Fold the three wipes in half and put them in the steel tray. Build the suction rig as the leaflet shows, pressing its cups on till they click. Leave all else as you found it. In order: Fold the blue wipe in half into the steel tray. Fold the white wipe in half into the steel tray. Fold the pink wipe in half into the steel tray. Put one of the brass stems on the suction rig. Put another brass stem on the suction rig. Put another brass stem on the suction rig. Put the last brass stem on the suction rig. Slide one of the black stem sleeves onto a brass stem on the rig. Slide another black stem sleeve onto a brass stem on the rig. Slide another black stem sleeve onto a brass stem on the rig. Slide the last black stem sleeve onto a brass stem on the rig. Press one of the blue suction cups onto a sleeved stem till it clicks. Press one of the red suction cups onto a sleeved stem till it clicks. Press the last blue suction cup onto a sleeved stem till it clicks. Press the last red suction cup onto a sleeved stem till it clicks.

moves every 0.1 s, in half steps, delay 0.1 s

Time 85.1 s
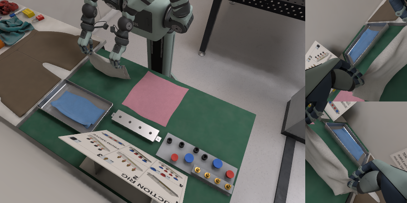C558 R413667434500600500450500413001t513531605i518545605m504545606r489539602e392588504 L453667412500600500550500587001t512467605i518453605m503454605r490458602e517573437

R492478483i500498500 L492478483e508506481
R490478479m500499500 L490480479
R488480475r501499500 L488480475
R485484469 L485482471
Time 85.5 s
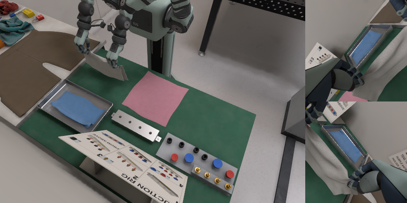C558 R410662430500600500450500413001t513531605i518544606m504545606r489539602e392588505 L451663407500600500550500587001t512467605i518453605m503454605r490458602e519574434

R484484466m500498499 L483486467500498500500
R483488467 L483488467
R485492471 L484490470500500500500
R488492478497500501500 L489494476
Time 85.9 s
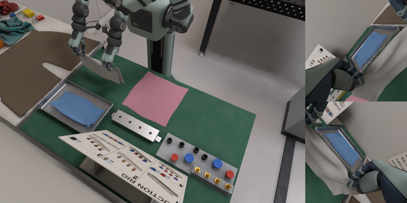C558 R406660423500600501450501413001t513531605i518544606m503544605r490538602e393588502 L447660400500600500549500587001t512467605i518453605m503454605r490458602e517575432

R493494486m500499500 L493496486
L497498493
R501498498
Rt500503499
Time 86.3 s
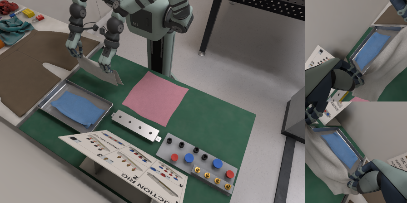C558 R404659420500600500450500413001t513531605i518544606m503544606r490538602e393588500 L445660397500600500549500587001t512467605i518453605m503454605r490458602e516576431

Ri500498499
hold
hold
hold
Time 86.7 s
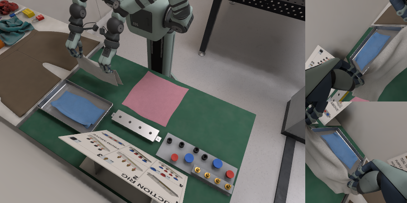C558 R404659420500600500450499413001t513531605i518544605m503544606r490538602e393588500 L445660397500600500549500587001t512467605i518453605m503454605r490458602e516576431

hold
hold
hold
hold
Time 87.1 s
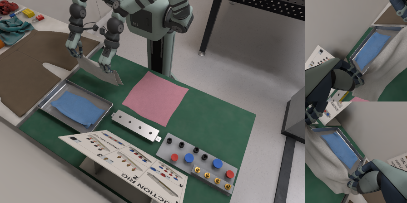C558 R404659420500600500450499413001t513531605i518544605m503544606r490538602e393588500 L445660397500600500549500587001t512467605i518453605m503454605r490458602e516576431

hold
hold
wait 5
R501504496 L501502496
R496508488 L496508488
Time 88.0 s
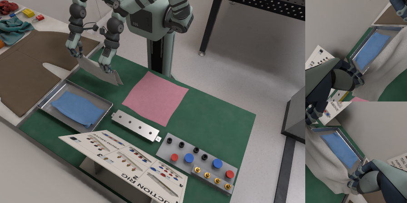C558 R404659420500600499450499413001t513531605i518544605m503544606r490538602e393588500 L445660397500600500549500587001t512467605i518453605m503454605r490458602e516576431

R490512479 L492514480
R486516474501500498500 L488516475
R484518473 L487516472
R485516471 L487516472
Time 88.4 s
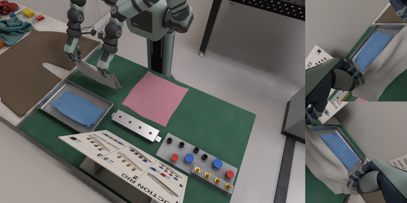C558 R402662415500600500450500413001t513531605i518544605m503544606r490538602e392590497 L443663392500600500549500587001t512467605i518453605m503454605r490458602e514578428

R487516472 L487516472
R487514472e496520473 L487514472
R484512470 L485514471
R484512470 L485514471
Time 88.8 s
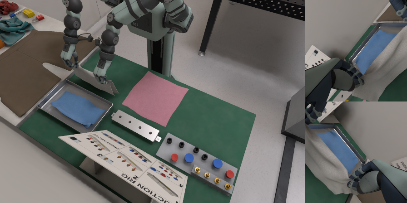C558 R398666409500600500450500413001t513531605i518544605m503544606r490538602e392593492 L439666386500600500549500587001t512467605i518453605m503454605r490458602e510582425

R485512471 L485510471
R486510470 L484510470
R485508469 L485508469
R483508467 L485508469
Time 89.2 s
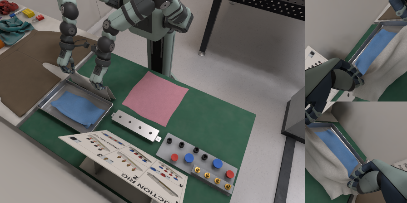C558 R394669402500600500450500413001t513531605i518544605m503544606r490538602e392596486 L435669379500600500549500587001t512467605i518453605m503454605r490458602e506586422

R485508469 L484508470
R485508469 L482508469
R484508470 L485508469
R484508470 L484510470
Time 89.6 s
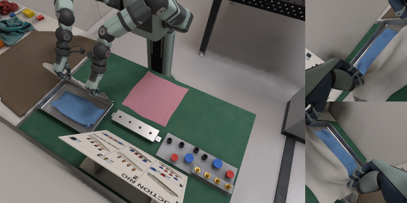C558 R390671394500600500450500413001t513531605i518544605m503544606r490538602e394599481 L431671372500600500549500587001t512467605i518453605m503454605r490458602e502591419

R485512471 L485510471
R485514471 L485512471
R485516471 L484516473
R487518472 L486520474
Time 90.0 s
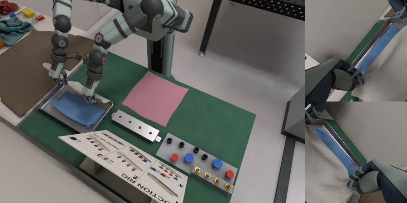C558 R386674388500600500450500413001t513531605i518544605m503544606r490538602e395602475 L427674365500600500549500587001t512467605i518453605m503454605r490458602e498596417

R488520475 L486520474
R488520475 L488520475
R486522474 L488522475
R488522475 L488522475
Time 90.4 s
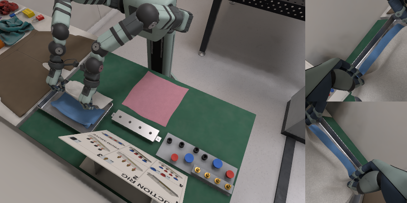C558 R383678382500600500450500413001t513531605i518544605m503544606r490538602e397607470 L424679359500600500550500587001t512467605i518453605m503454605r490458602e493602415

R489524476 L489524476
R488524478498500499500 L490524479
R490526479 L489526481
R489528483500500500500 L489526481
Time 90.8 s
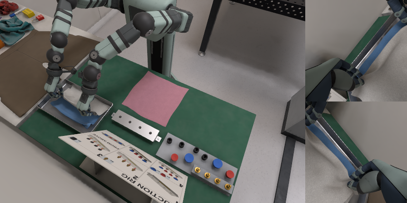C558 R379684376500600500450500413001t513531605i518544605m503544606r490538602e399613465 L421684354500600500550500587001t512467605i518453605m503454605r490458602e489610413

R491526485 L491526485
R493522486 L496522488
R497516491 L498518492
R499512497 L499512494
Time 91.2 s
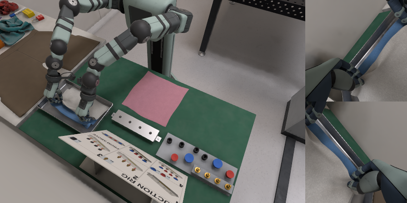C558 R377690372500600500451500413001t513531605i518544605m503544606r490538602e401618460 L419690350500600500550500587001t512467605i518453605m503454605r490458602e486618412

R500504500
hold
L503498502
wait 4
R502498504
hold
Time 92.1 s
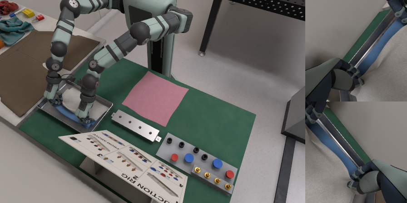C558 R377691372500600500451500413001t513531605i518544605m503544606r490538602e401620459 L418691349500600500550500587001t512467605i518453605m503454605r490458602e485620412

hold
hold
R498498496 L499498494502500501500
R493498488 L494498487
R491500485 L494500484
